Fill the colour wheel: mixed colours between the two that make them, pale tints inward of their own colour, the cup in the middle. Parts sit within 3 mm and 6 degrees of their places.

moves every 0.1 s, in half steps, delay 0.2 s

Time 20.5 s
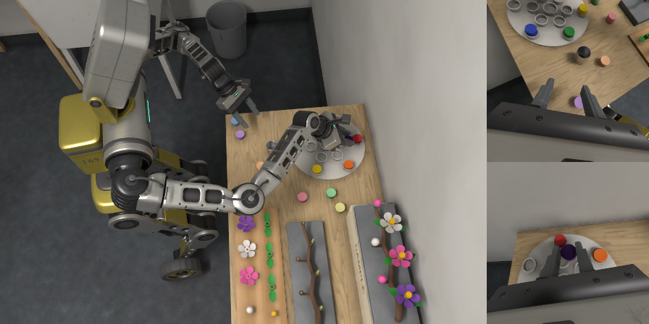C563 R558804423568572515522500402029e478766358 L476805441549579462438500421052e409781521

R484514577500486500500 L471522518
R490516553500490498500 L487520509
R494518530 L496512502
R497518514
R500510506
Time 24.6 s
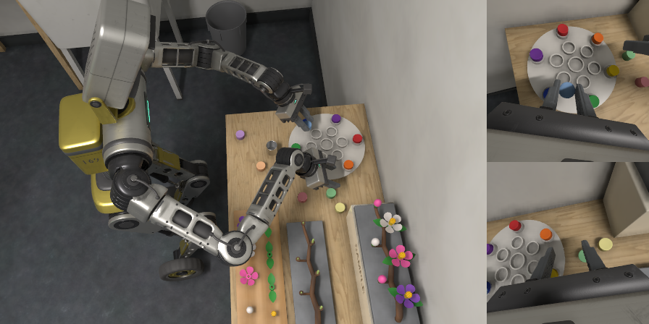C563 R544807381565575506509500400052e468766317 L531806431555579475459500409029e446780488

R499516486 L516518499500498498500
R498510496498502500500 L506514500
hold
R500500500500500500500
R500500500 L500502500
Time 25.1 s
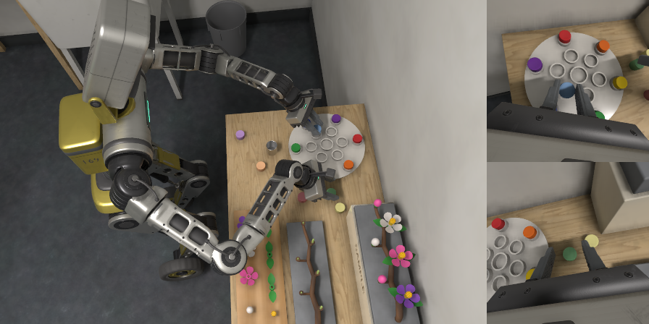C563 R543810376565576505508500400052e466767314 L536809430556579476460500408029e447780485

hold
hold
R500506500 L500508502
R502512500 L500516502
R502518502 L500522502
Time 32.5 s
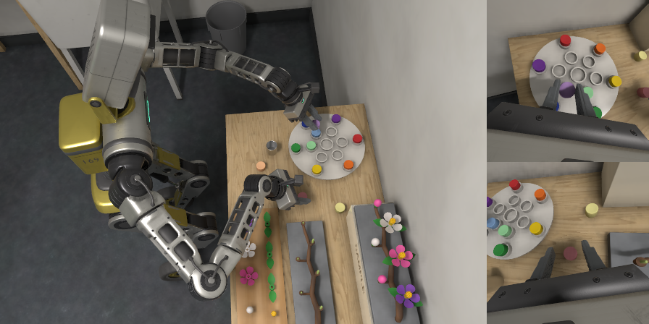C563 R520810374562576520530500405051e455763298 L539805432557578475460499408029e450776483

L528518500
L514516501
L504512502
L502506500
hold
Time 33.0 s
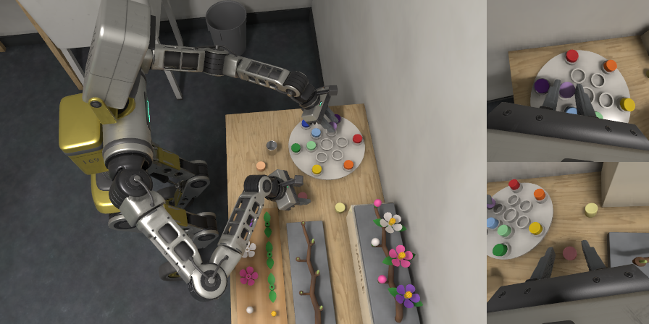C563 R520810374562576520530500404051e455763298 L548809432558578476463500407029e453774478

L500500500
hold
hold
R502506502 L500510502
R502512502 L500518502
R502516502 L498522500
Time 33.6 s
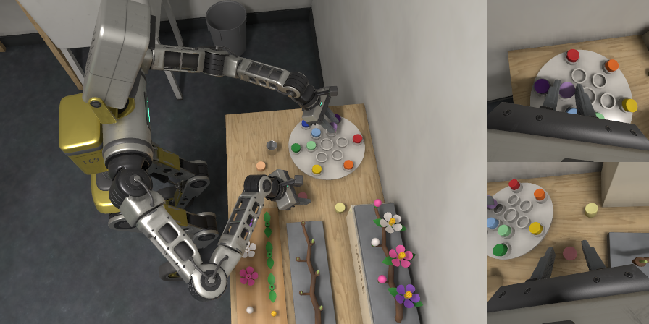C563 R520810374562576520530500405051e455763299 L549810432558578476462500407029e453775478

R502518500 L498520500
R500522500 L500516500
R500522500 L500510500
R500516500 L500506500
R500510500 L500504500
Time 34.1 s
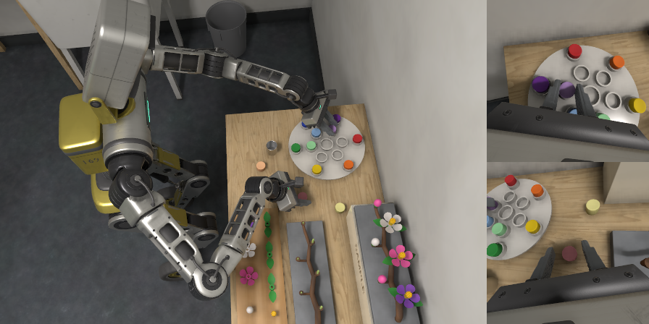C563 R521815374562576520530500405051e455766299 L548815432558578476462500407029e452776477

hold
hold
R500500500500500500473 L500500500500500500510
hold
hold
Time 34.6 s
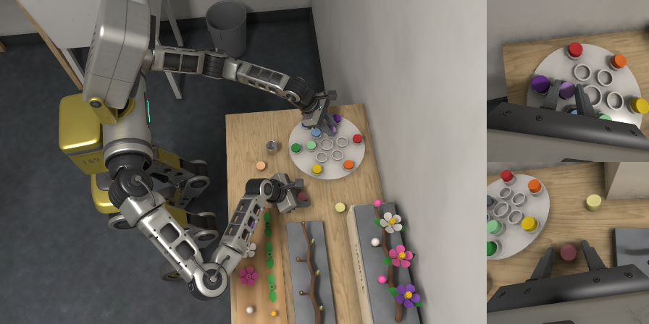C563 R521817374562576520530500404051e454766300 L548815432558578476462500407029e452776477

hold
R500496500 L500498500
R500486500500500500495 L500488500
R504472504 L496474498
R515460519500496500500 L483464493500504500500
R529454540500494500500 L465460483500506500513
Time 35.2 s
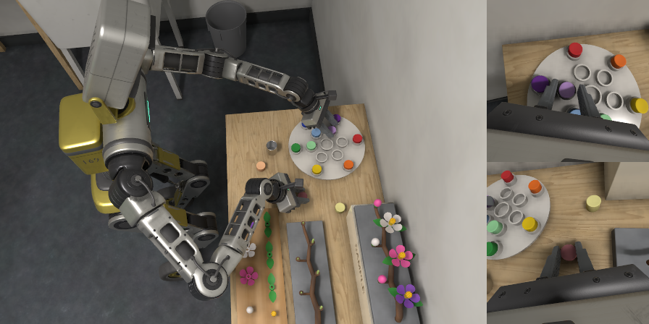C563 R521816374562576520530500404028e454766299 L548814432558578476462500407039e452776477

R547460564500490500500 L438466469500510500500
R560468583500488500500e559498569 L417474457500514498500
R565478591500486498500e560496581 L405484452498518498500
R567486594500484498500 L404490450498518498500
R569494596500484500500 L400496448498520500500
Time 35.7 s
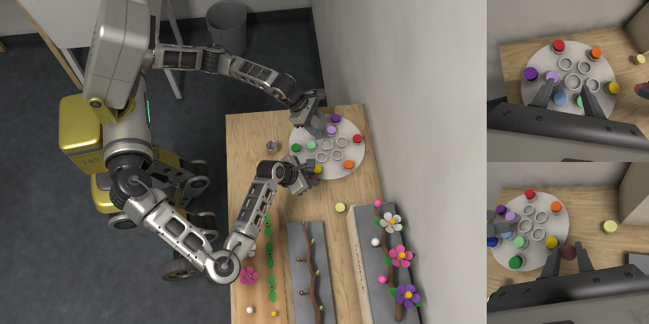C563 R532805390560576524537500407028e468764314 L534805424557577471455500411052e447780486

R569498594500484500500 L400500448498520500500
R565504589500486498500 L400504450498520498500
R560510581500488498500 L402506450498518498500
R547516564500492498500 L405512452500516500500
R533518545500494498500 L415514455500514500500
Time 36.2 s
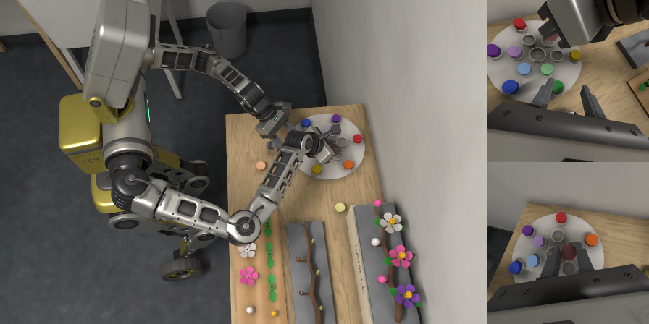C563 R548804412557576532549500413028e477764335 L510804412553575461441500419052e441785490

R518520524 L433518465500510500500
R509518511500500500500 L452520474498508500500
R504514502 L473520486
R502508500 L489518493
L496510498
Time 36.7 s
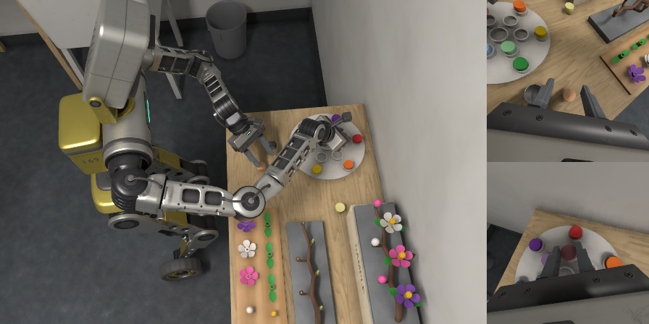C563 R556809423556576534553500415028e479764349 L489809402549575455432500427052e435792489

hold
hold
R500508500 L498506500
R500516500 L498512500
R500522500 L498516502
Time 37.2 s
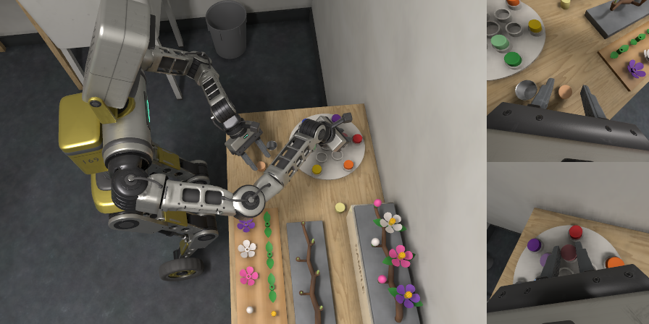C563 R556810423556576534553500415028e478765350 L488811401549575455432500427052e434792489

R500520500 L500518502
R500514500 L500522500
R500510500 L500522500
R500506500 L500516500
R500504500 L500510500
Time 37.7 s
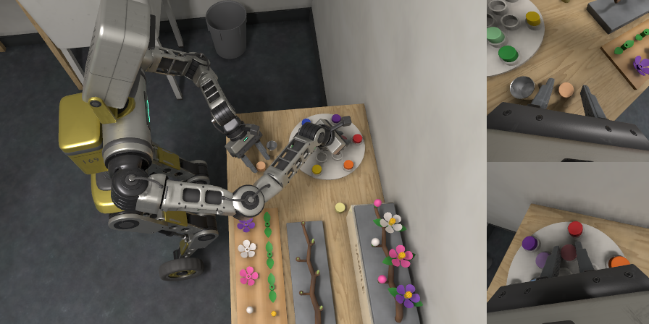C563 R556815423556576534553500415028e478767350 L487816401549575455432500427052e432794490

hold
hold
R500500500500500500510 L500500500500500500473
hold
hold
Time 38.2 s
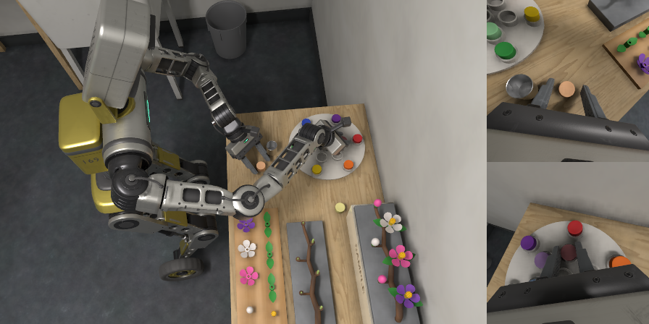C563 R556815423556576534553500415029e478767351 L487817401549575455432500427052e431795490

hold
R500498500 L500498500
R500488500 L500488500500500500495
R500474496500502500500 L502474502
R498462480500510500500 L509458509500498500500
R495458459500518500514 L523446516500496500500
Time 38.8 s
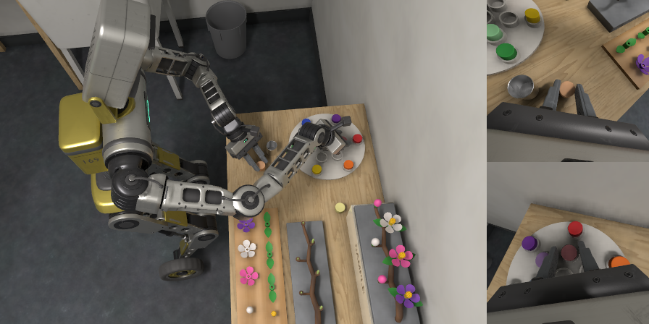C563 R556813423556576534552500415038e478766350 L488815402549575455432500427029e432794490

R495464439500528500500 L546444530500494500500
R494476427500534500500 L567450541500492500500
R492486423500538500500 L585462543500492500500
R490492423500538500500 L593472538500490500500
R490496425500538500500 L598480530500488500500
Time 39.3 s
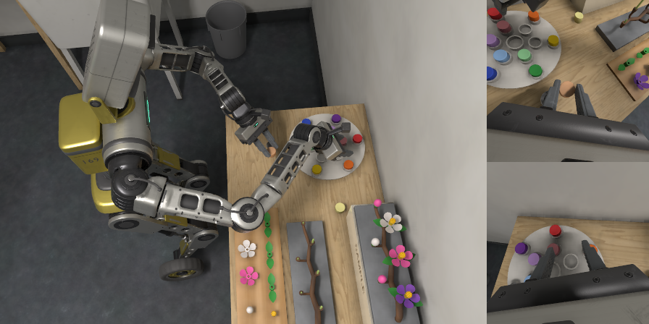C563 R555805409562575521532500405052e478764341 L499802409551575457436500423029e438788491

R492498427500540500500 L601486522500488500500
R492500429500540500500 L603494514500488498500
R492502427500540500500 L604500504500490498500
R490504425500538500500 L603508494500490498500
R490506423500538500500e494496475 L599514486500490498500
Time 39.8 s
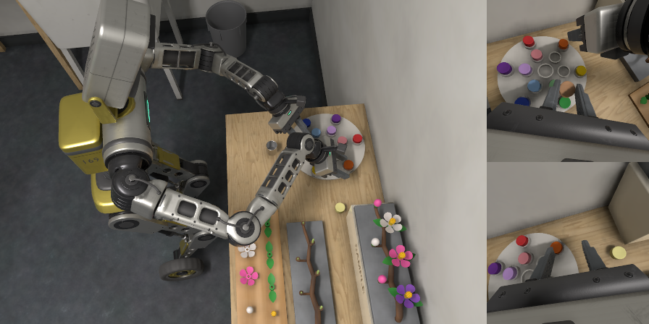C563 R552804387566575495492500400052e475765330 L528799415555575463444500417029e449778484

R490510423500538500500 L586524479500490498500
R490512425500534500500 L572530476500492500500
R491518435500526500500 L548532480
R492522449498518500500 L527532486502498498500
R494522469498510502500 L513528493
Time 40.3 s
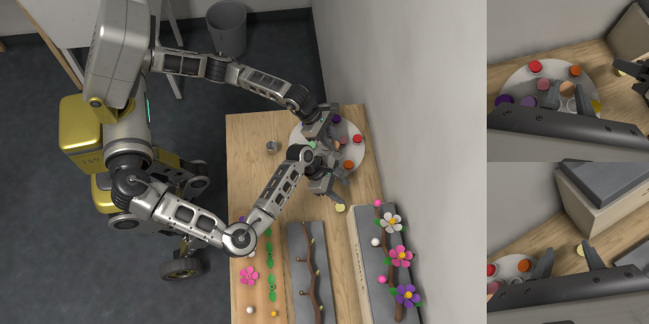C563 R549807367561575475462501408052e472765323 L549805410557575467450499413029e456770466

R499518484 L506520496
R500512494500500500500 L500512498
L500506500
hold
hold
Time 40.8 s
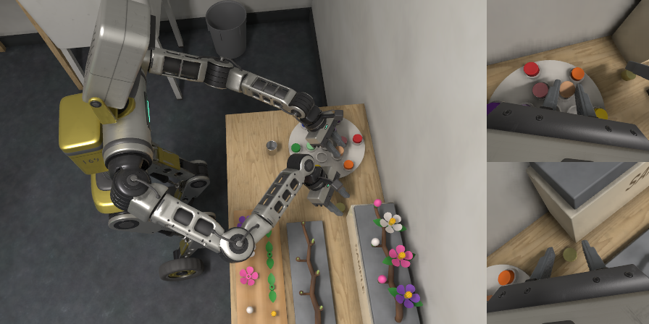C563 R549811363560575472458500409052e471767322 L551810409558575467451500413029e456770462

hold
R500504502 L498508500
R500510502 L496516502
R498516502 L496522502
R498518500 L498520502
R500520500 L500516500
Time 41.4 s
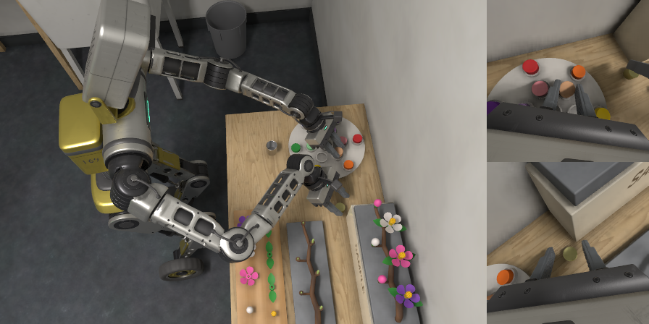C563 R549812363560575472458500409052e471767322 L551812409558575468451500413029e456771462

R500520500 L500510500
R500516500 L500506500
R500510500 L500504500
R500504500
R500502500
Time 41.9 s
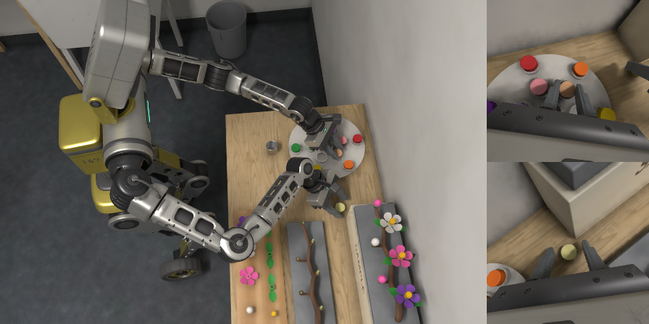C563 R549817363560575472458500409052e470769323 L551815409558575467451500413029e455772462

R500500500500500500472 L500500500500500500510
hold
hold
hold
hold
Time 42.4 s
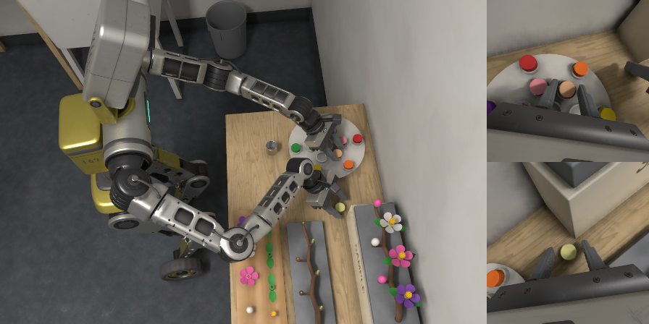C563 R549817363560575472458500409052e470769323 L551815409558575467451500413039e455772462

R500500500
R500498500 L500498500
R500488500500500500495 L500488500
R500476502 L498474502
R497462516500492500500 L482460505
R493454532500484500500 L461454505500498500519
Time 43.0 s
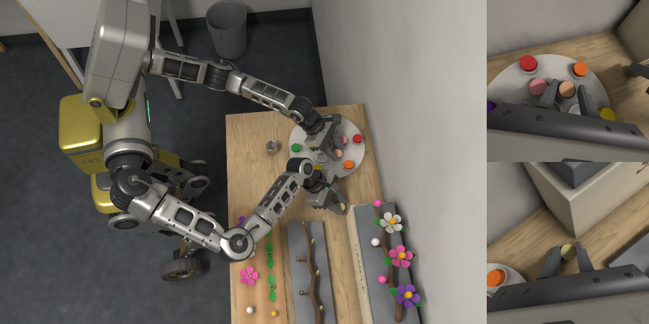C563 R549815363560575472458500409028e471768323 L551813409558575467451500413039e456772463

R488458549500476500500 L435458509e479530559
R485470563500470500500 L413464511
R484480571500464500500 L401472514500498502500
R486486571500464500500 L394480516
R486490569500464500500 L392488516500498502500
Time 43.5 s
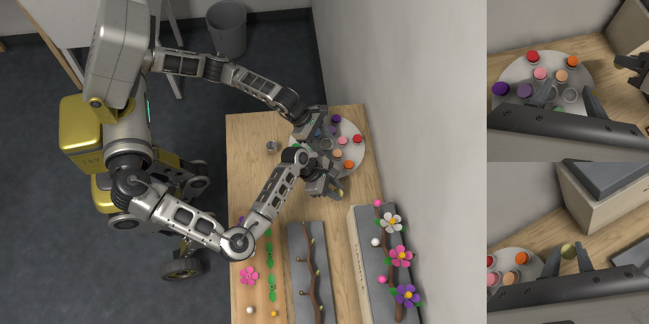C563 R546806375564575484477500403028e472765323 L535802412559575468452501412058e450779478

R484494571500462500500 L395494514
R482498571502462500500 L401500512500498502500
R482502573502464500500 L409508513
R482506571500468500500e508498521 L427514510
R485510567500472500500 L447518508
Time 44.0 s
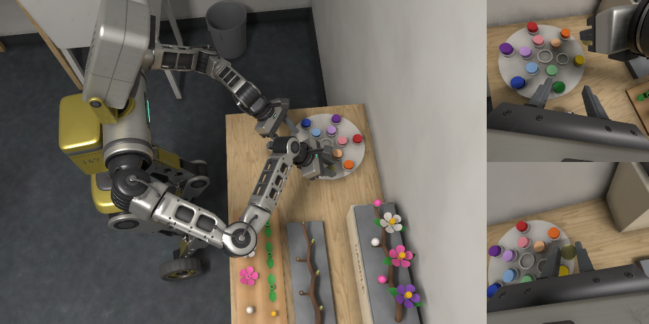C563 R542804394566575507511500401028e473766326 L508800416559575469454500411058e440786491

R488516553500478500500 L470520504
R491520539500486500500 L486518501
R496520522500494500500 L496512500
R497516510
R498510502
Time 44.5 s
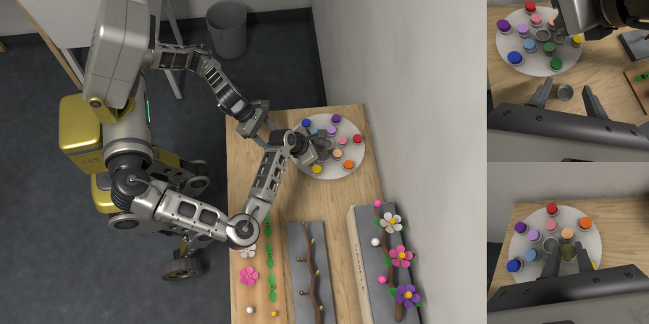C563 R539807408563575520530500405028e475766331 L498804417558575469454500411058e435789494

R500504500
hold
hold
hold
R500510498 L500508500
R502518498 L500520500
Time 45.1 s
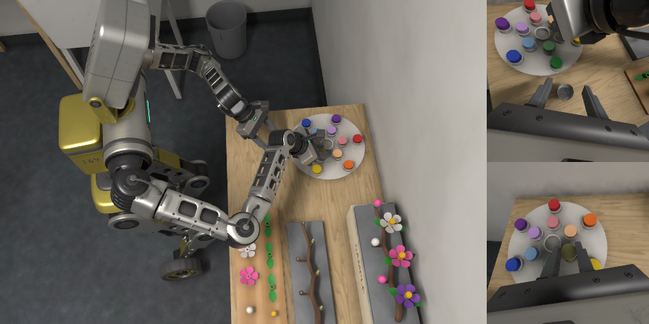C563 R538810409563575520531500405028e474768332 L498805417558575469453500412058e435789494

R502522498 L498530500
R500520500 L498532500
R498516500 L500528500
R500512498 L500524500
R500506500 L500518500
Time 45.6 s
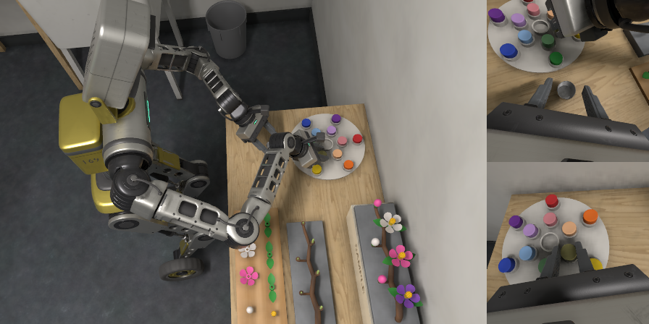C563 R538814409563575520531500405028e474770332 L498811417558575469453500412058e432791494

R500504500 L500510500
L500504500
hold
hold
R500502500500500500510 L500500500500500500473
hold
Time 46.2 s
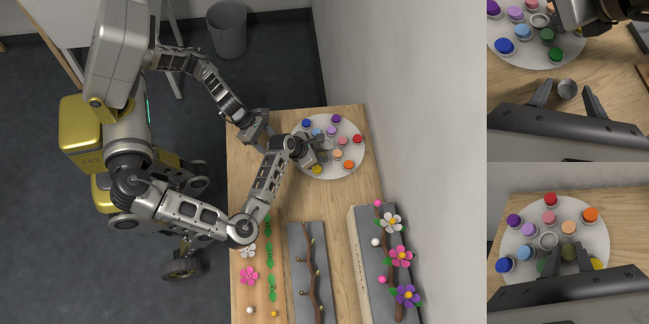C563 R538815409563575520531500405028e473770332 L497814417558575469453500412058e431792494

hold
hold
hold
hold
hold
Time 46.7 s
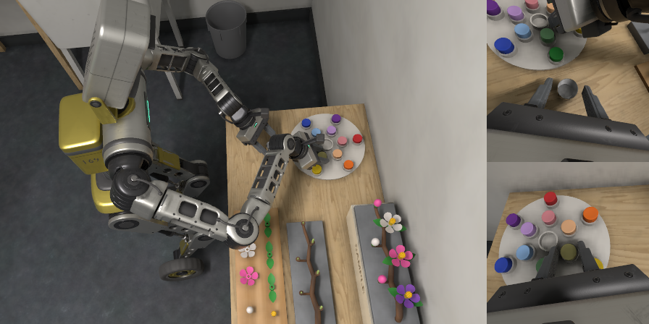C563 R538815409563575520531500405038e473770332 L497814417558575469453500412058e431792494

hold
R500498500 L500498500500500500495
R500488500 L500486500
R500476498 L504472500
R497464486 L522458502500498500500
R490454469500498502540 L546452502500496500500
